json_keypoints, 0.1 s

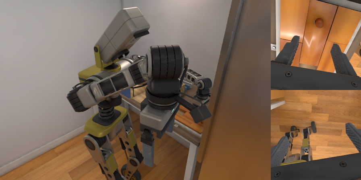R 453 -327 427, 0 0 -100, 0 -100 0, 110. L 451 299 86, 0 0 -100, -30 -95 0, 63. Base. Camera 563 -604 748, -46 73 -50, 86 52 -4
{"right": {"points": [453.2, -327.3, 547.0, 453.3, -262.3, 427.0, 453.2, -392.3, 427.0]}, "left": {"points": [450.8, 298.0, 206.0, 438.4, 259.1, 85.9, 463.1, 338.0, 86.2]}, "base": [0.0, 0.0, 0.000]}

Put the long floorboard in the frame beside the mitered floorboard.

{"right": {"points": [453.4, -327.1, 547.0, 453.4, -262.1, 427.0, 453.4, -392.1, 427.0]}, "left": {"points": [451.3, 297.9, 219.0, 438.5, 259.1, 98.9, 463.2, 337.9, 99.2]}, "base": [-0.1, 0.0, 0.000]}
